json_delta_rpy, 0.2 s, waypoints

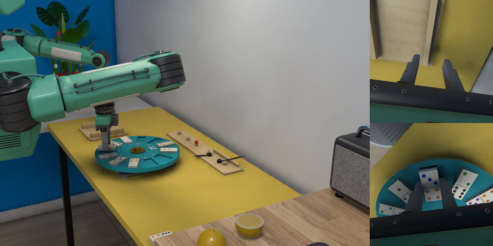R 400 52 825, 0 0 -100, 49 87 0, 29. L 513 418 844, 0 0 -100, 2 100 0, 42. Base. Camera -94 -1458 1461, 44 83 -33, 88 -47 0

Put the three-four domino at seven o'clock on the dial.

{"right": {"position": {"x": -0.9, "y": -0.1, "z": -8.1}, "grip": 0.14}, "left": {"position": {"x": 0.0, "y": -0.6, "z": 0.3}, "rotation": {"roll": 0.1, "pitch": -0.1, "yaw": -0.7}}, "base": {"forward": 0.0, "left": -0.3, "turn_left": 0.0}}
